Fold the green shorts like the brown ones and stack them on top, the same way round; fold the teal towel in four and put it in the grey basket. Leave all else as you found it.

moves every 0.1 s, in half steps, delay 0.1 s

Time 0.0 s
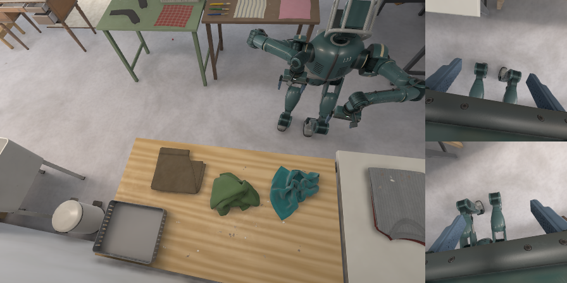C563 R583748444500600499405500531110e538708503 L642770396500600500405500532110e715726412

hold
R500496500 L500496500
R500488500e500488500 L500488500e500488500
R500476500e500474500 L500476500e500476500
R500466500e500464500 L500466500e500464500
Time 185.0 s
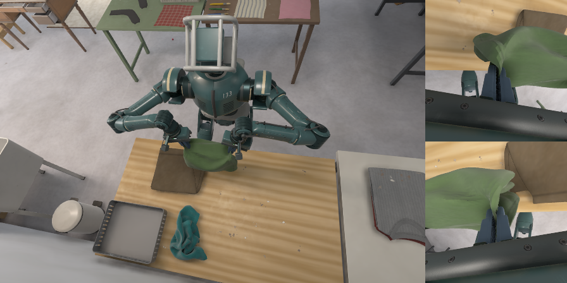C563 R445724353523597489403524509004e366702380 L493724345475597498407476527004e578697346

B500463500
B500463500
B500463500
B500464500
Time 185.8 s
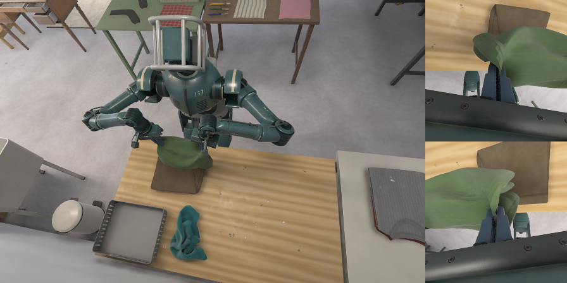C563 R413724358523597489403524509004e335702385 L462724350475597498407476527004e546697351

B500472500
B500474500
B501476500
B501477500
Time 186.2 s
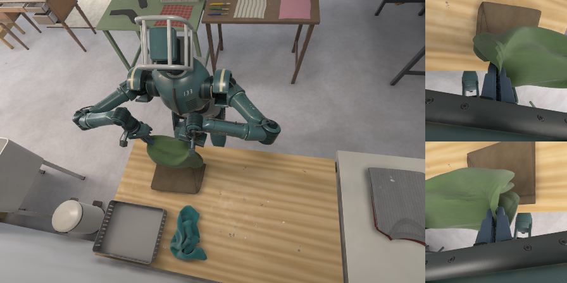C563 R400724360523597489403524509004e322702387 L449724352475597498407476527004e534697353

B500479500
B500482501
B500484501
B500486500
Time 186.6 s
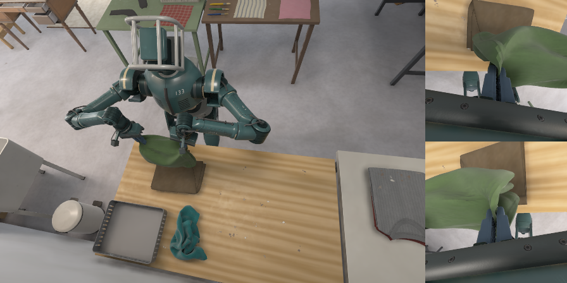C563 R391724362523597489403524509004e313702388 L440724354475597498407476527004e525697355

B500488500
B500491500
B500493500
B500496500
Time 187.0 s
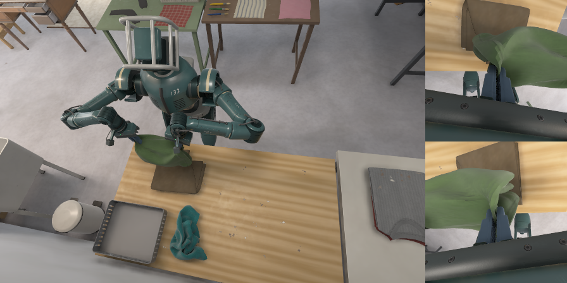C563 R386724363523597489403524509004e308702389 L435724354475597498407476527004e519697356

hold
hold
L501500501
R500500500 L500500500
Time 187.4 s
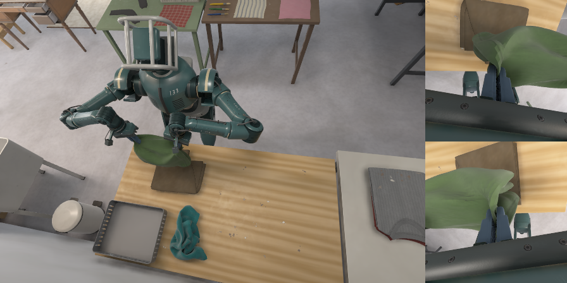C563 R385724363523597489403524509004e307702389 L434724354475597498407476527004e518697356

hold
hold
hold
hold
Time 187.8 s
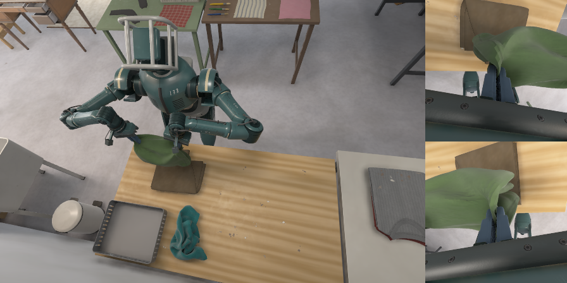C563 R385724363523597489403524509004e307702389 L434724355475597498407476527004e518697356

hold
hold
hold
hold
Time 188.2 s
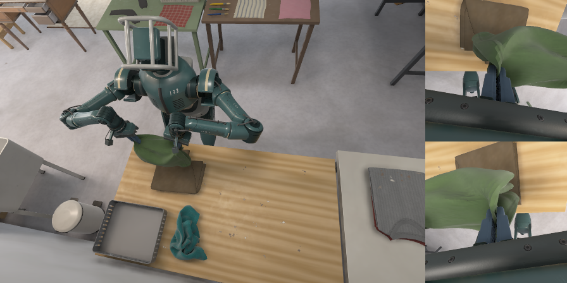C563 R385724363523597489403524509004e307702389 L434724355475597498407476527004e518697356

hold
hold
hold
hold
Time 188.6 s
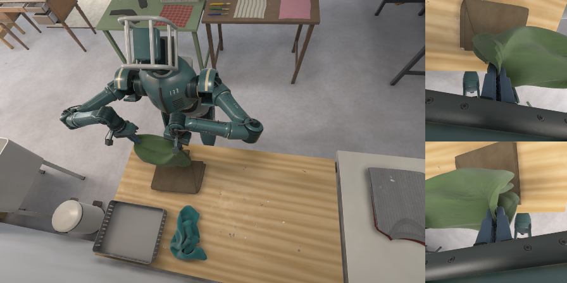C563 R385724363523597489403524509004e307702389 L434724355475597498407476527004e518697356

hold
hold
R504500507 L504498507501500499500
R507500515503500500500 L509500517
R512500525506500500500 L513500527504498499500
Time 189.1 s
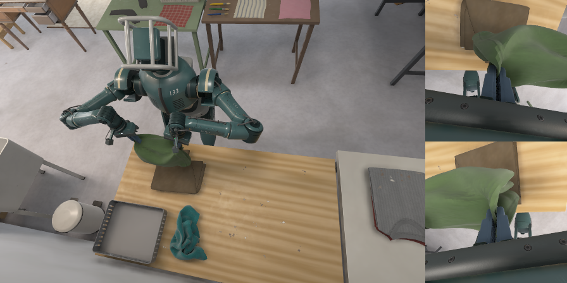C563 R386724364523597489403524509004e307702389 L434724356475597499407476527004e518697356

R517500534507500501500 L515500534507498499500
R519502541510500501500 L517502539508498497500
R519506544510500501500 L519506544508498494500
R519508544510500501500 L517508545508498494500
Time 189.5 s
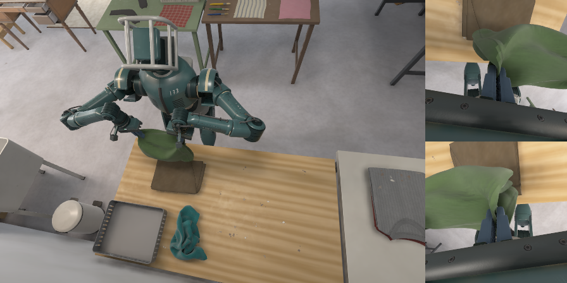C563 R389725372522597495403523511004e308702387 L437725363477597503406477524004e520697357

R516510546511500500500 L515510545510496496500
R513512547513500501500 L513512547513496496500
R512516545513498501500 L512516545511498494500
R509522542510498501500 L509522542508500494500
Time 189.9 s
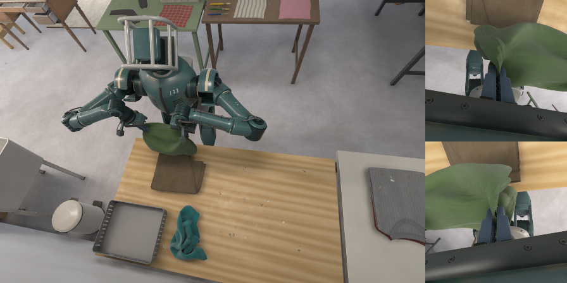C563 R393727382521598503403521513004e311702385 L441727373481598510404479520004e522697358

R506526540509500503500 L506528540507500496500
R505530535509500503500 L506532534507500496500
R505536527507500501500e500512500 L506536525507500496500
R502542516506500503500 L503540514506500497500
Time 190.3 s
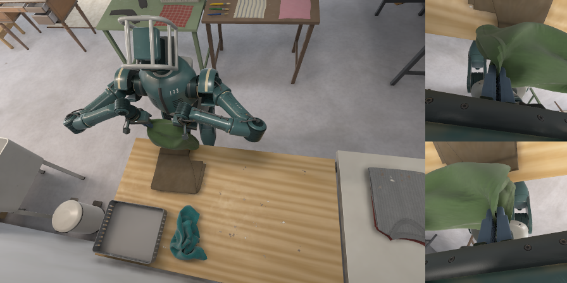C563 R394734390520598509403519514004e312704384 L442734382484598515404481520004e522699358

R499542504504500501500 L500542503504500496500
R499542493504498499500 L500544492503500497500
R497542483503498500500 L497542483503500500500
R497540477501500501500 L497540477
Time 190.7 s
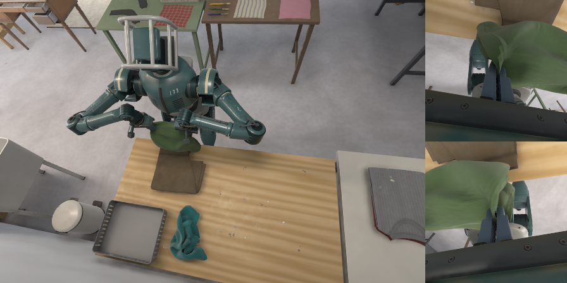C563 R394744390520597513403518514004e311709385 L442744382486597518403483519004e522705357

R495538476503500500500 L497540475501500499500
R494538475 L497538472
R495536473 L497536472503500500500
R495534470503500500500 L497534472
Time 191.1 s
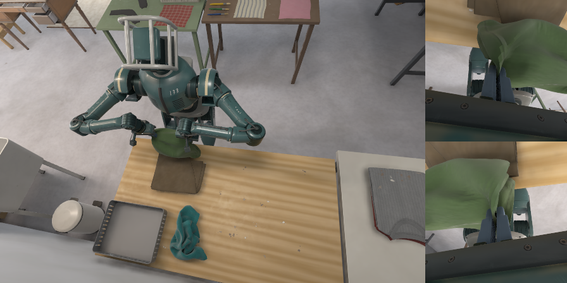C563 R393752384520597514403518514004e310716387 L441753376487597520403483519004e523711358

R494534469504500499500 L495532470504498501500
R493532468503502497500 L495530468504498501500
R494528466503502497500 L495528465504500501500
R495524468503500497500 L494526466504500501500
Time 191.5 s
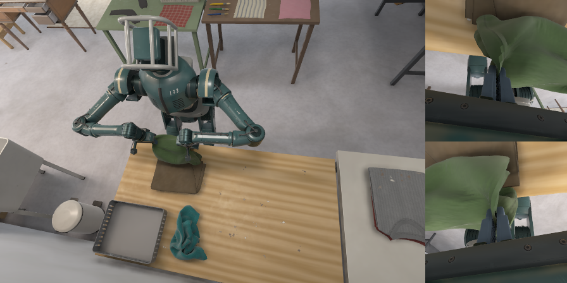C563 R392759378521596516403518515004e309720389 L440759370486596523403482518004e523715359

R495522470503500497500 L495522470503498503500e497506500
R495516476503500497500 L497514477501498501500e499498499
R496510484 L498508482501500501500
R499504493 L498504490
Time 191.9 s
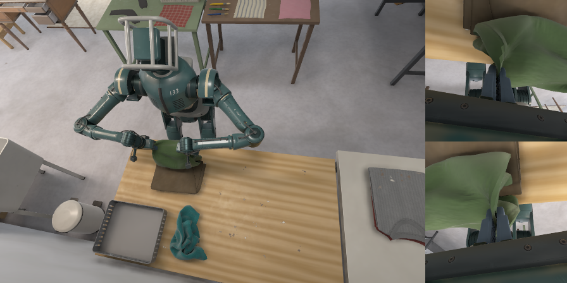C563 R391764371523595519403520516004e309723389 L439764363485595526404480517004e522717359

L500502497
hold
hold
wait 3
R499504493503500500500 L500502494
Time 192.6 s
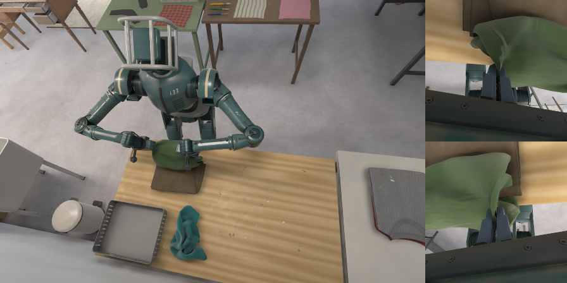C563 R391764371523595519403520516004e309723389 L439765362484595526404479517004e522717359

R497508486 L498508487503498500500
R494514480504500499500 L497514480
R494518475504500499500 L497516475504500499500
R494520472504500499500 L495520470506500500500
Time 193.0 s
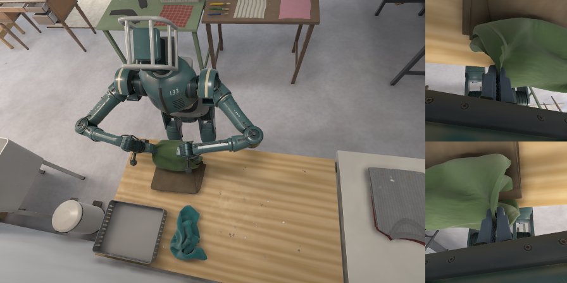C563 R390767367524595521404521517004e310724389 L438767359484595528404479516004e521718358

R493522468504500499500 L494522466506498500500
R494524466506502497500 L495522465506498500500
R494524466506502497500 L495524465506500500500
R491524466504500499500 L497524466504500501500
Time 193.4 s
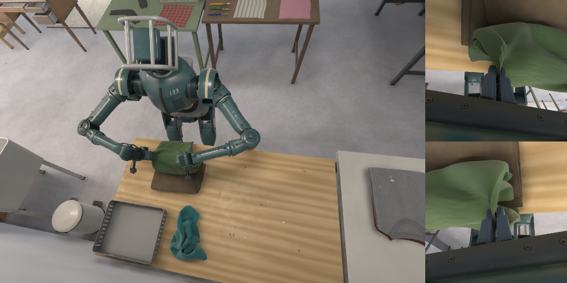C563 R389772360526593525404522518004e311726388 L437772352484593532403478515004e518720357

R491524466504500499500 L497524466506498500500
R494524466506500500500 L495522465506498500500
R494524466506500500500 L495522465504500499500
R493524468507500499500 L495524465504500499500
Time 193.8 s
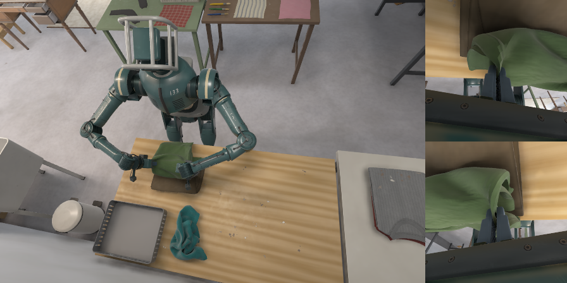C563 R387777352527592529404522519004e314728386 L436777344484592536404477513004e514723355

R493524468507500499500 L495524468507500499500
R493524468506500500500 L495524468507500499500
R494524466506500500500 L497524466504500499500
R494524466506500500500 L497524466504500499500
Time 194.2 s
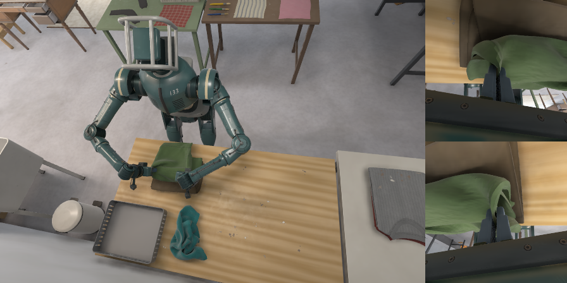C563 R386783345529590534405523521004e319730383 L434783337485590541403478513004e508726353

R491524466507500501500 L495524465506498497500
R491524466507500501500 L495524465507498499500
R493524465506500500500 L495522465507500499500
R493524465506500500500 L495520465506500497500
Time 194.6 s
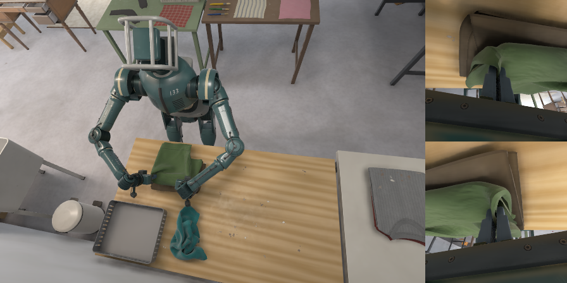C563 R385788338529588538405522522004e325732379 L433788329485588546403478511004e501728351

R493522465506500500500 L495520465504500499500
R493518468506500500500 L497520466504500499500
R494516469504500501500 L497516469504500499500
R494512475504500501500 L498512476504500499500
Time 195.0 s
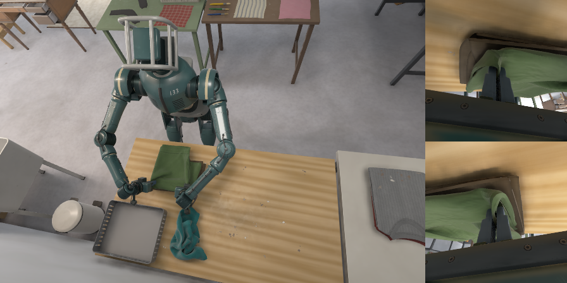C563 R384793331530585543405522523004e334733375 L432793322486586550403479510004e491730349

R496508482 L498508482
R497504492 L498504490
hold
hold
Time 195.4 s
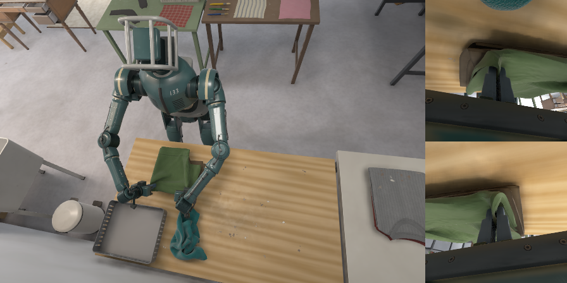C563 R383794328530585544405521523004e339733372 L431794319487585551403479510004e484730349

hold
R499502499501500501526 L501500499501500499527
hold
hold
hold
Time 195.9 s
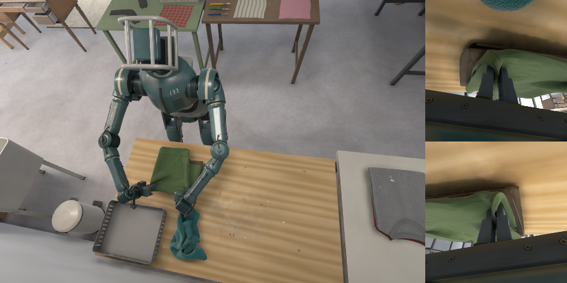C563 R383794327530585544405521524004e340733372 L432794319487585552403479510015e484730348

hold
hold
hold
hold
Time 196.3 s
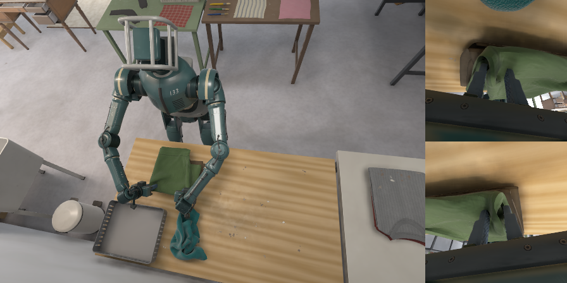C563 R383794327529585544405521524029e340733372 L432794319487585552403479510031e484730348

hold
hold
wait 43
R493498501 L507498499499500499500
R482496504499498501500 L517496497e517488500
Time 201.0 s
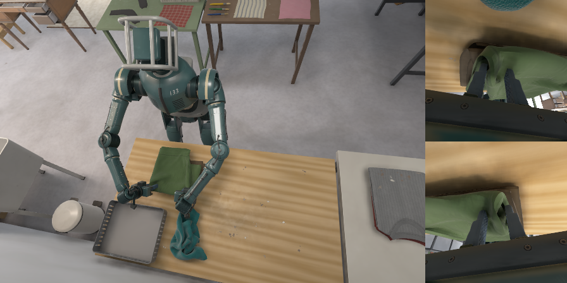C563 R383794327529585544405521524030e340733372 L432794319487585552403479510031e484730348

R470492505494496506500 L530492495493502496500
R460490506489494511504 L540490494487506493504
R465478510485496513500 L538478498482504493500
R475460512483500512503 L533460504480500495503
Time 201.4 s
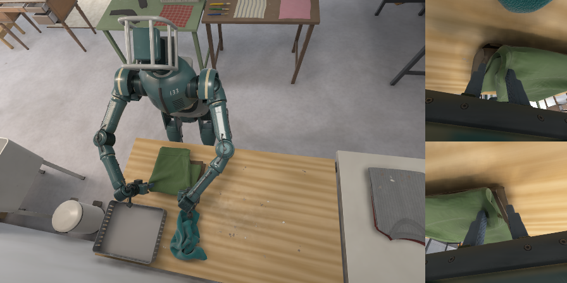C563 R376792329523589540403516519034e334731374 L439792318492589545402484514035e490727348

R485446513483502509500 L524446510480498495500
R490440516483502509503 L516440513483498497503
R495440520485502507500e458464517 L513438515484498499500
R499440521487502507506 L510438518484498499503
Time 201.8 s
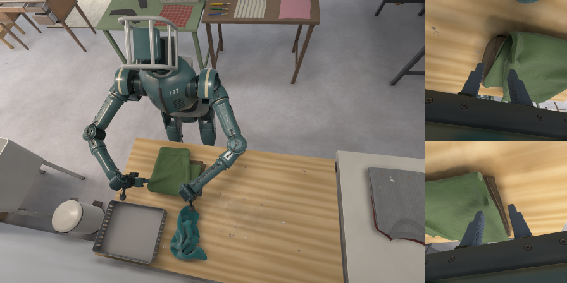C563 R373780332516595527402511519040e322726379 L443780320494595532402489514041e503721350

R499438524489502506500 L509440520486498497500
R499440527492502503505 L510442521490500499500
R499442530493500501500 L509442523492500500500e526468508
R500442531493500501505 L506442523494500500505
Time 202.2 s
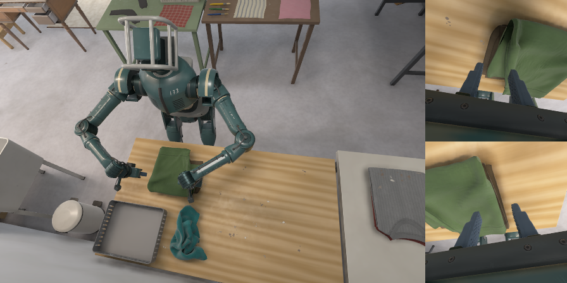C563 R373769337513597520402509519051e315719382 L445768324494597522401491515044e512715352

R502442533493500501500 L507444524494500500500
R503446537494500503505 L507446524493500501500
R503448540494500503500 L509448525492500500500
R505450541493500501504 L509448525493500499504
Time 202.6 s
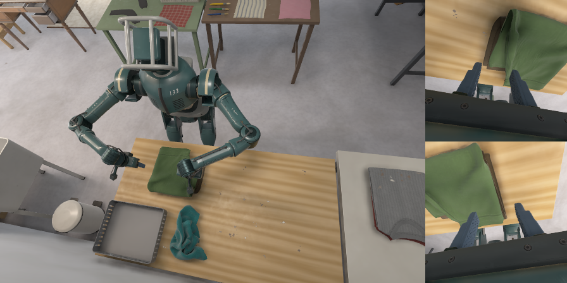C563 R373755345511598513402509519061e310713386 L447754329494599516402491515049e517709355

R503450542493500501500 L506450525494500500500
R505452544494498503505 L505452527494500500503
R506454545494498503500 L506456528493502499500
R506456548493500501504 L506456528492502500500
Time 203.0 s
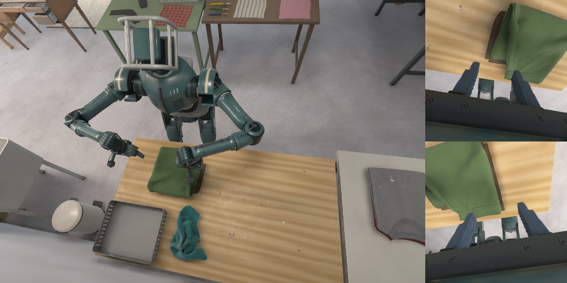C563 R374744355509599508402508518070e307708389 L449743335494599510402492516056e521704357

R505458549493500501500 L507458530494500500500
R506460551494500503504 L506460528494500500504
R508464549496500501500 L505464527494500500500e510474510
R508468544496500501500 L506468525494500500500e510478510
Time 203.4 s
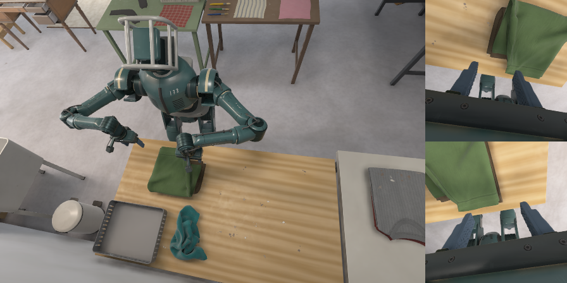C563 R376734366507600502402507517078e305704391 L450734342494600504402493516060e523700359

R506474537496500501500 L504474521
R505482527 L502482516497500500500
R502488516499500501500 L500490508
R501496507 L500496503
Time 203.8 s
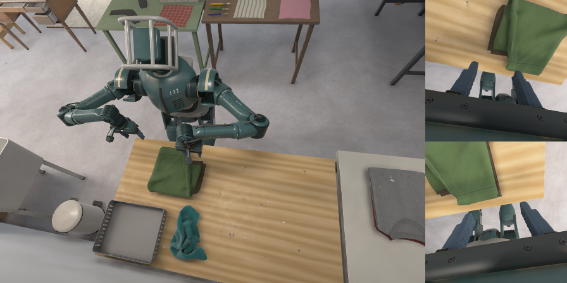C563 R377730373507600499402507517078e304700392 L451729346494600502402494516060e525697360

R501500501
hold
L500500500
hold
B500503500
B500506500
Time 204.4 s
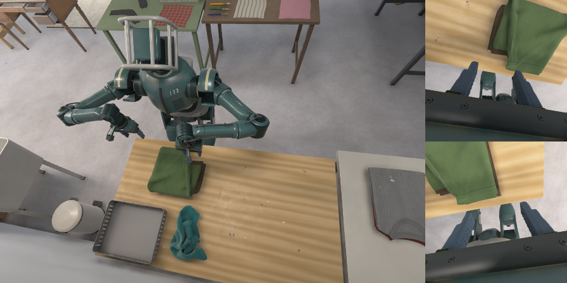C563 R377729374506600499402506517078e305699392 L451729346494600501402494516060e525696360

B500510500
B500513500
B501516500
B501518500
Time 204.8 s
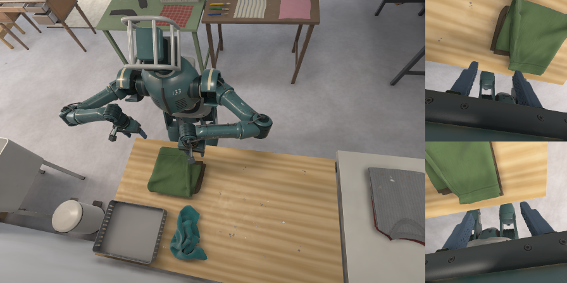C563 R381729373506600499402506517078e308699392 L455729345494600501402494516060e529696360

B500521500
B500523500
B501525500
B501528499
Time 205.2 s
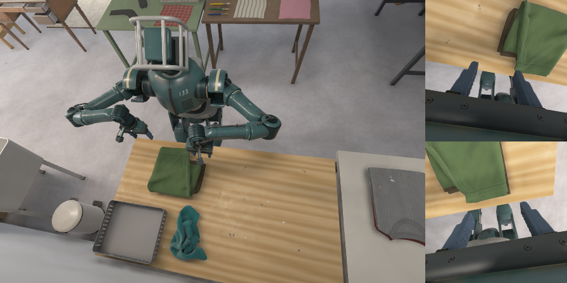C563 R390729372506600499402506517078e317699390 L464729344494600501402494516060e538696358

B500530499
B500532500
B501534500
B501535500
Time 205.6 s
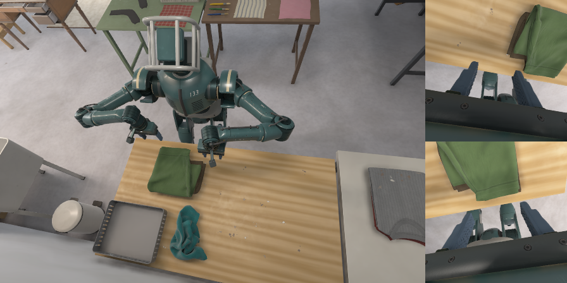C563 R403729370506600499402506517078e330699388 L477729341494600501402494517060e551696356

B501536500
B501537500
B501538500
B500539500
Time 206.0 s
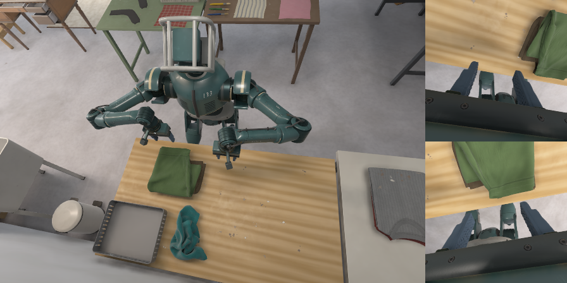C563 R418729366506600499402506517078e346699385 L492729338494600501402494517060e566696353

B500539499
B501539499
B501538500
B501538500
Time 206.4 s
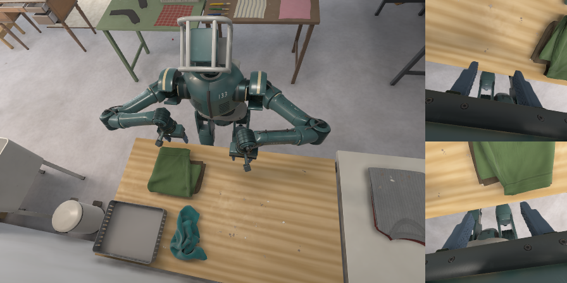C563 R435729364506600499402506517078e363699382 L509729335494600501402494517060e583696349

B501537500
B501536500
B501535500
B501534500
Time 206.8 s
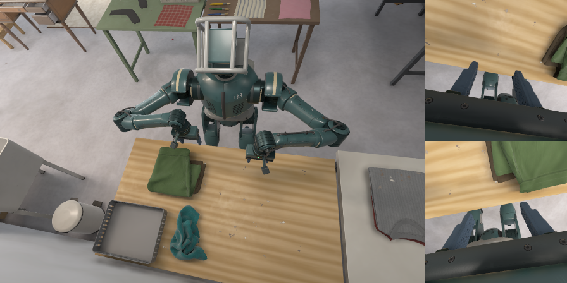C563 R451729360506600499402506517078e379699379 L526729332494600501402494517060e599696346

B500532500
B500530499
B500528499
B501526500
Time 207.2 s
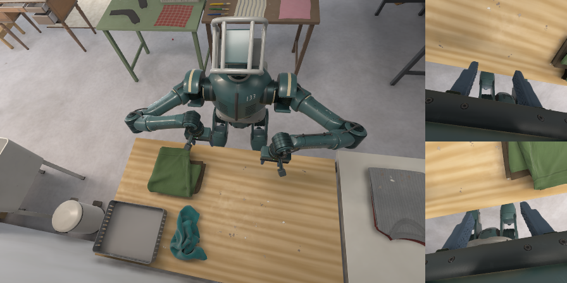C563 R464729358506600499402506517078e393699377 L538729330494600501402494517060e613696344

B501523500
B501521500
B500518500
B500515500
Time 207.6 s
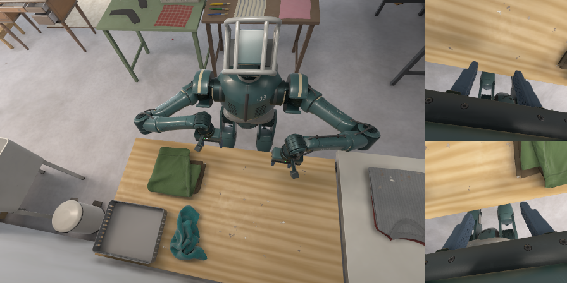C563 R476729356506600499402506517078e403699374 L550729328494600501402494517060e624696342

B500512500
B500509500
B500506500
hold
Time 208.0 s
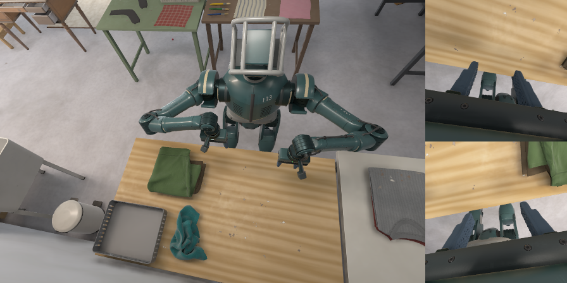C563 R482729355506600499402506517078e409699374 L556729327494600501402493517060e629696341

hold
hold
hold
hold
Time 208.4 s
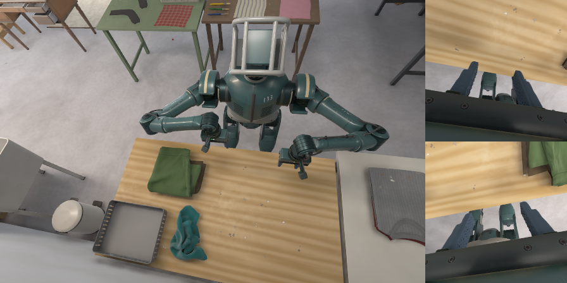C563 R482729355506600499402506517078e410699373 L556729327494600501402494517060e630696341

R496502487499500501500e497488506
R490506473496500501496e492484511
R484508459492500503500e494492509
R478510445489500503495
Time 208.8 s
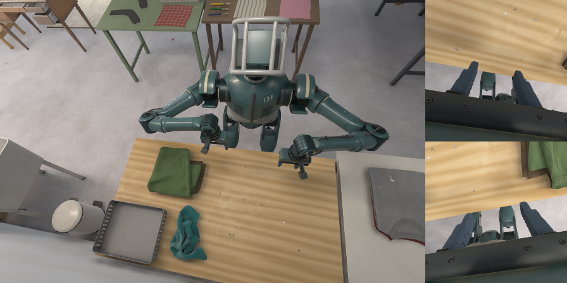C563 R481730352505600498402506517074e409697375 L556729327494600501402494517060e630696341

R475512434487500504500
R474512430486500506496
R474514427486500506500
R474514427486500503495
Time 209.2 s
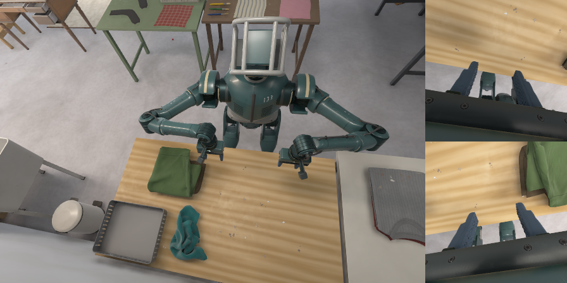C563 R475732338502599489402504517065e409699375 L556729327494600501402494517060e630696341

R472514428486500503500
R471514427486500506495
R472514425486500506500
R474512427484500504497
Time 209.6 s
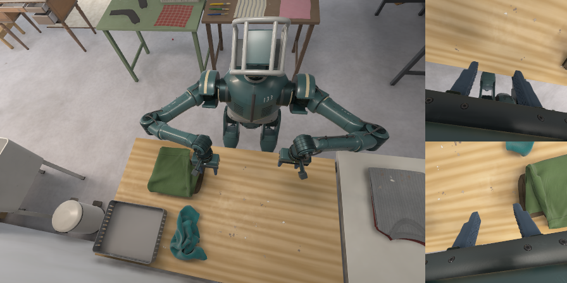C563 R469735322499598479401502517055e409702374 L556729327494600501402494517060e630696341

R475512434484500504500
R478512442487502504500
R484508454492502503500
R490504468493500501500e504494496
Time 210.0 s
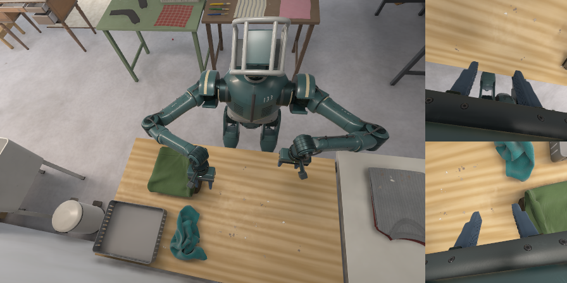C563 R463738307495595469402500517052e410703372 L556729327494600501402494517060e630696341

R496502484
R499500496499500501497
hold
hold
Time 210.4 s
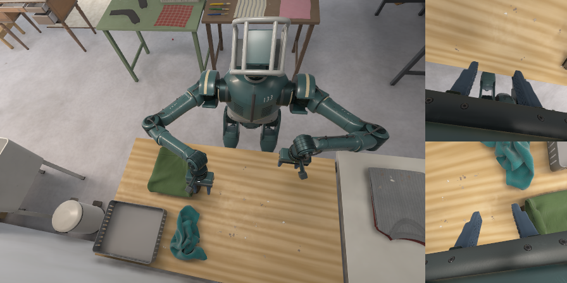C563 R462739303494594466402500517049e411703372 L556729327494600501402494517060e630696341

hold
hold
R496510493497500500500
R493522485496502501500
R490536476494504503500
